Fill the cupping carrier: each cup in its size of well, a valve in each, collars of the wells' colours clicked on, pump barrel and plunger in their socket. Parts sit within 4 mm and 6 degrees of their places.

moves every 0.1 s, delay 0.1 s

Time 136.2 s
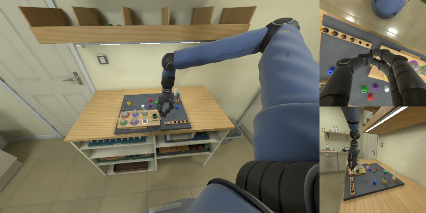C541 R503635386495599491408491461000t500490675i515508678m485505676e605516377 E480541

R447495497e452497517
R447497497e453499515
R446497497e452499513
R446497497e452500511
R446497497e452503510
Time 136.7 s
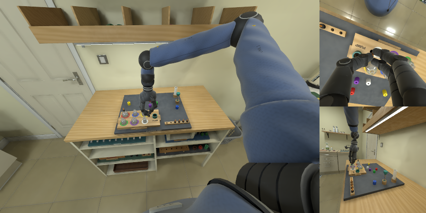C541 R470634385495599490408492461000t500490675i515508678m485505676e577513384 E480541

R446497497e452503508
R447497497e452501505
R447498497e451502503
R449498497
R453499497
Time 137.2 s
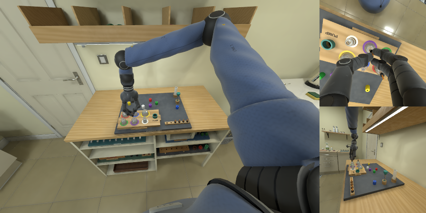C541 R442633384495599490408492461000t500490675i515508678m485505676e549513386 E480541

R466502498
R479504498
R491503499
hold
hold
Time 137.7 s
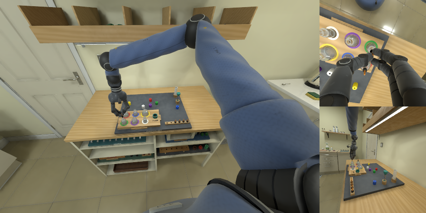C541 R431635384495599490408492461000t500490675i515508678m485505676e539516386 E480541

hold
R499499498
R498501499499500500500
R498502499498500500500
R499503499498500500500
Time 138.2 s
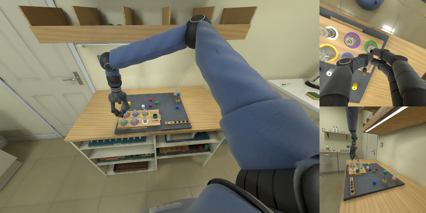C541 R431635384495599489408491461000t500490675i515508678m485505676e539517387 E480541

R499503499
R499503499
R499503499
R499504499e496502500
R500504499
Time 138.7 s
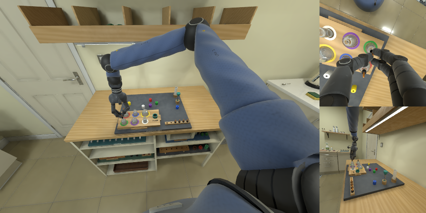C541 R431638384494599488408490461000t500490675i515508678m485505676e538518387 E480541

R500503499
R500503499
hold
R499499499
hold
R499499498
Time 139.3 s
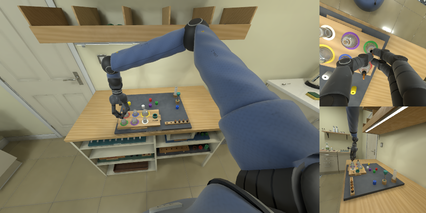C541 R431639384494599488408490461000t500491675i515508678m485505676e538519387 E480541

R500499498
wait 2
Rt500504499
R499499498500499499500t500502500i500498500m500499500
Rt500499500i500501500m500501500
R499499499500499500500t500498500i500502500m500502500
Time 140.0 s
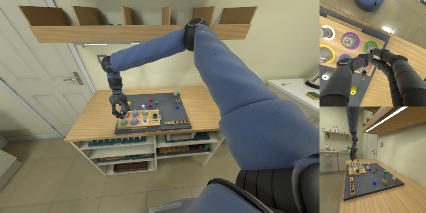C541 R431639384495599488409491461000t500490676i515509678m485505676e537518387 E480541

R500498499t500497500i500503500m500503500
R500495499t500496500i500504500m500505500
R501488499t500491500i500509500m500510501
R505481499t500493500m500510501
R519479499t500495501i500505500m500508501
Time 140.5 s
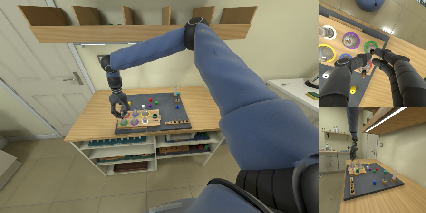C541 R431636384495599488409490460009t500483676i515516678m485513677e540516386 E480541

R534482499
R544490500e541493499
R547498500e544497499
R548503500e545503499
R549506500500500499500e545505498
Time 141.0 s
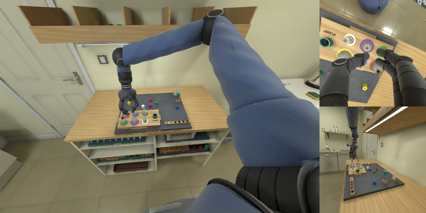C541 R452631385494599488409490460017t500480677i515519678m485518678e563513386 E480541

R548507500e545505496
R547507500501500500500e544506494
R548507500e545508493
R549507500e545507491
R549508500500500499500
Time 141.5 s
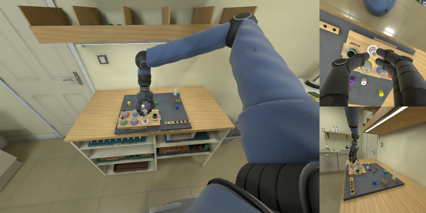C541 R479635386494599489409490460017t500480677i515519678m485518678e589515382 E480541

R548508500500501499500
R547507500
R548507500e543507484
R549507500501500499500e543507482
R547507500e543510481
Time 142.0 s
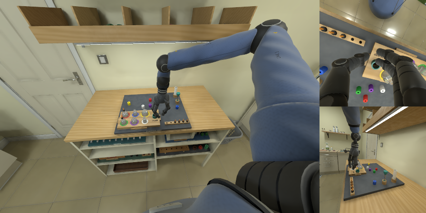C541 R506640387494599489409490461017t500480677i515519678m485518678e614520374 E480541

R545508500e540511481
R541508500e535511482
R529508500e525510487
R516506500e513508493
R506503499e506504497
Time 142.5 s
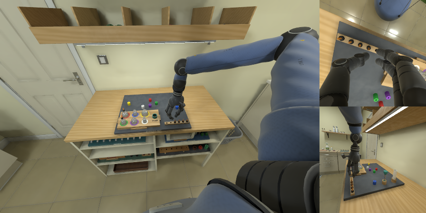C541 R528646388494599490409491461017t500480677i515519678m485518678e629525366 E480541

hold
hold
R500498499
hold
hold
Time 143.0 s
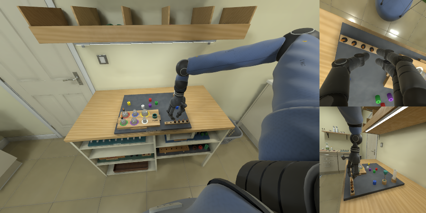C541 R529646388495599490408491461017t500480677i515519678m485518678e630525366 E480541

R499509498501501500500t500505500i500495500m500496500
R499519498
R499518499t500505500i500495500
R500511499500500501500t500505500i500495500m500496500
R500505498t500505500i500495500m500496501
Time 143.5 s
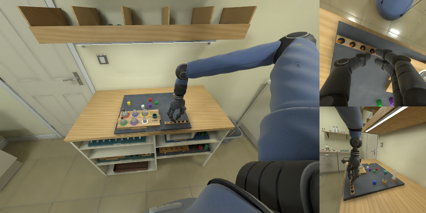C541 R529653388494599490408491461005t500486677i515513678m485514678e630529367 E480541

Rt500505500i500495500m500496500
R499498499501500500500t500504500i500495500m500495500
R498496499t500501500i500499500m500499500
R498488499t500503498i500497498m500498499
R495479500t500506497i500495497m500497498e499489498
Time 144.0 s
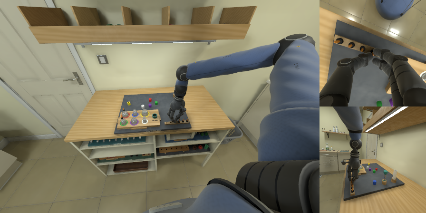C541 R528653388494599491408491461000t500489677i515510679m485510678e630528366 E480541

R482474503t500508496i500494497m500496498
R466473507t500506497
R455479510i500493497m500498499
R449485511t500505498e455488522
R448489510e453490521
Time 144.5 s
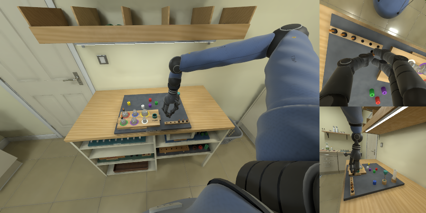C541 R510641392494599491408491461000t500492676i515509678m485506676e613520374 E480541

R449490511e453494519
R449491511e454495517
R449491511e454496515
R448491510e454497513
R448492510e452500512
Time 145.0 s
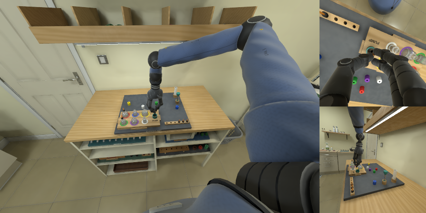C541 R484637398495599491408491461000t500492676i515509678m485506676e586516383 E480541

R448492511e452499510
R449492511e453499508
R451493511e454501506
R455495509e457504505
R466499506e468504503
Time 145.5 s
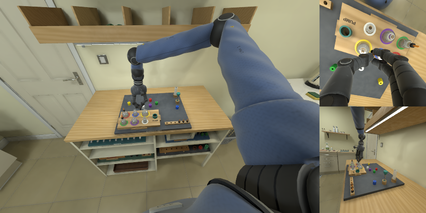C541 R455633405495599491408491461000t500492676i515509678m485506676e560515387 E480541

R479502503
R491501501
hold
hold
hold
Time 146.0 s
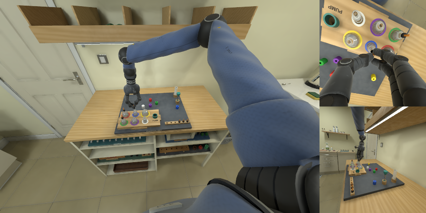C541 R449634406494599491408491461000t500492676i515509678m485506676e554515387 E480541

hold
R499501499499500500500
R500503499498500500500
R500504499497500500500
R500504499
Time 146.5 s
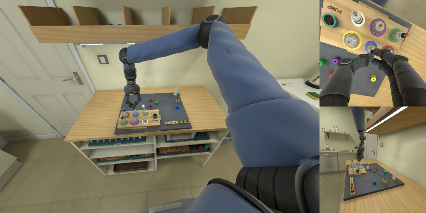C541 R449635407494599489408490461000t500492676i515509678m485506676e554517387 E480541

R500504499
R500504499
R499504498
R499504498
R499504499
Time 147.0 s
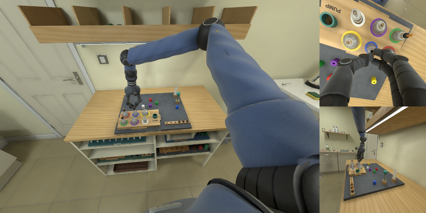C541 R449638407494599488408490462000t500492676i515509678m485506676e554519388 E480541

R500503499
hold
hold
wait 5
Rt500504499
R499499499500499500500t500502499i500497499
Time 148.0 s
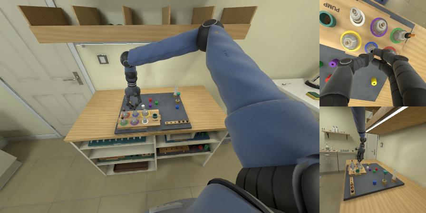C541 R449639407494599488408490462000t500492676i515509678m485506676e554519388 E480541

Rt500499500i500501500m500501500
R499498498t500498500i500502500m500502500
R500497498500499500500t500497500i500503500m500504500
R500495499t500496500i500504500m500505500
R500487499t500491500i500508500m500509501
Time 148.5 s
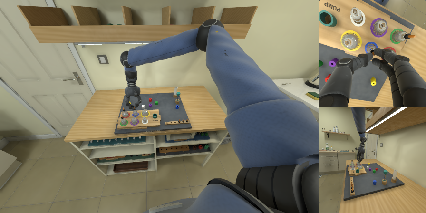C541 R449639407494599487409489460001t500488676i515513678m485510676e554519388 E480541

R503479498i500506500
R516476495m500506501
R531479491t500497500m500504501
R543490490e540494495
R548503489500500499500t500499501e543500495
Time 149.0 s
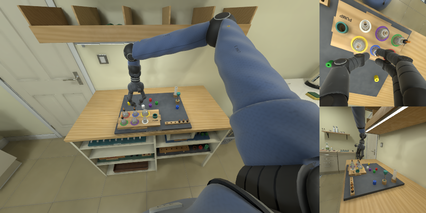C541 R462629404494599488409489460016t500480676i515519678m485518677e568513386 E480541

R548508489e545504494
R548508488500500499500
R549508488
R549509488
R549509488501501500500e547508487
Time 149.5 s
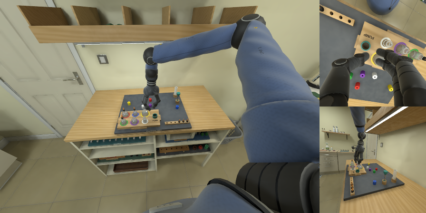C541 R489635398494599488409490460017t500479677i515519678m485519678e594516381 E480541

R549508488e545508485
R549508488e546508483
R549508488
R549508488500500499500
R549509488
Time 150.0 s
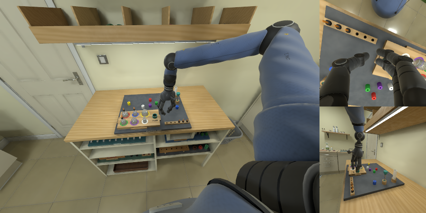C541 R517640393494599490408490461017t500479677i515519678m485519678e620521371 E480541

R546508489e542512477
R542508490501500499500e536510478
R530508492e526510484
R517508495e515509491
R507505497e507505496
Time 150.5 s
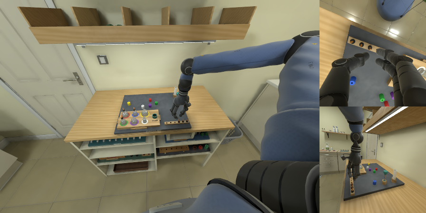C541 R536646389494599490408491461017t500479677i515519678m485519678e636527361 E480541

hold
hold
hold
R499509499t500505499i500496500m500497500
R499519499t500506499m500496500
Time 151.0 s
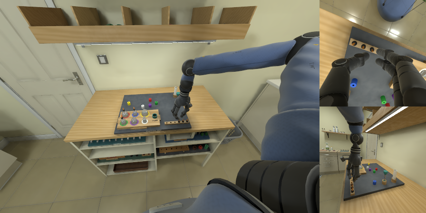C541 R536649389495599490408491461013t500482677i515517678m485518678e637528362 E480541

R499518499t500505500i500495500
R499511498t500504500i500495500m500496500
R499504498t500504500i500495500m500496500
Rt500505500i500495500m500496500
Rt500504500i500495500m500496500
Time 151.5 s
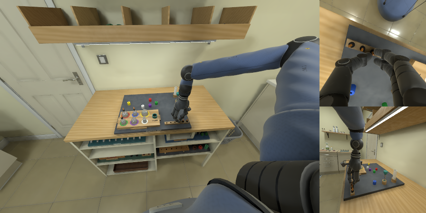C541 R536654388495599490408491461001t500488676i515511678m485512678e636530363 E480541

R499497499t500501500i500499500m500496500
R499489499t500499500m500496501
R495481499t500502499i500497499m500501500e501492498
R481478498t500506498i500495498m500499499e488487506
R466478498t500509497i500493498m500497498e474485515
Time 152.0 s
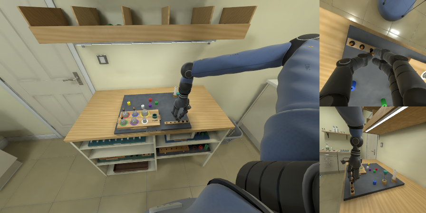C541 R533647388494599491408491461000t500489676i515510678m485509678e633527363 E480541

R456481498t500508497i500493497m500496498e466487520
R452484498500501500500i500492497e462490521
R451488498i500491497e462490520
R452489497
R451489497
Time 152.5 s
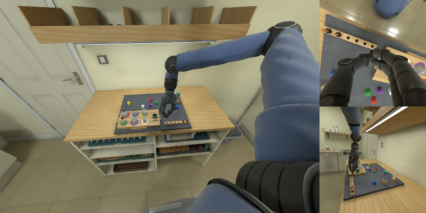C541 R508640388495599491408492462000t500492676i515509679m485507676e612519375 E480541

R450490498e458494517
R450490498e457493515
R451490498e458494513
R451490497e458497512
R451490498e457497510
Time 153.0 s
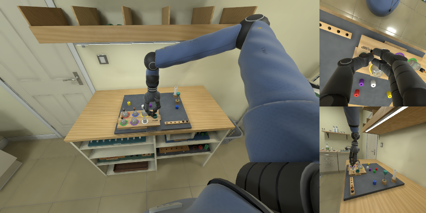C541 R480635387495599491408492462000t500492676i515509679m485507676e586515383 E480541

R451492498e457498509
R451492497e457498507
R453494497e458500506
R458497498e463503505
R471502498e474505504
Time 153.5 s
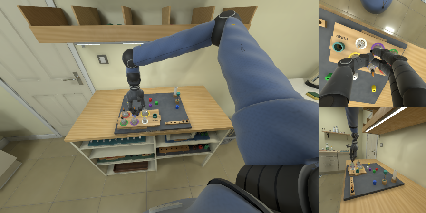C541 R453632386495599491408492461000t500492676i515509679m485507676e562513386 E480541

R484507498
R494505499
hold
hold
R499499498
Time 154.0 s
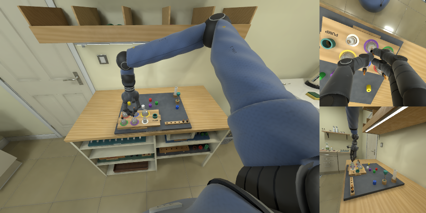C541 R451634386494599491408491462000t500492676i515509679m485507676e558515387 E480541

hold
hold
R500499499499500500500
R500501499496500500500
R500503499495500500500
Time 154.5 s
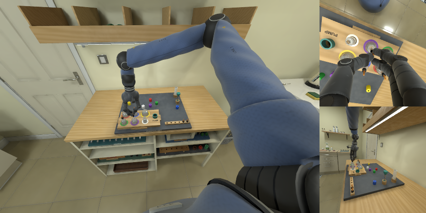C541 R451635386494599488408490462000t500492676i515509679m485507676e558516387 E480541

R500504499497500500500
R500504498498500500500
R500504499
R499503499
R499503499
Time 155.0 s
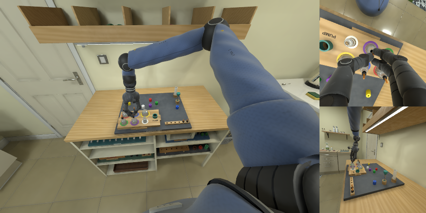C541 R451638386494599484408489462000t500492676i515509679m485507676e558518388 E480541

R499503499
R500504499
hold
R499498499
hold
